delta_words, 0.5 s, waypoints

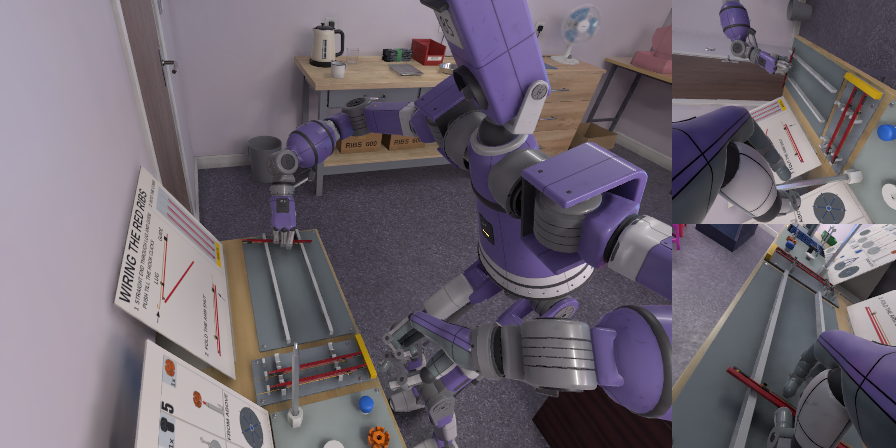R -86 701 835, 0 100 0, 10 0 -100, 5, tips 17 33 106, 18 61 107, 6 43 74, -10 40 66. L 110 498 319, -69 69 -21, 29 0 -96, 5, tips 15 -33 124, 15 -61 126, 6 -44 74, -10 -40 66. Base. Camera 710, 4 60 80, 100 -7 0

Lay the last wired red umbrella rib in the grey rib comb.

R left 36 near 4 open 1t500500500i500501500m500500500r500500500 L right 0 open 1i500501500m500500499r500500499 B500500500
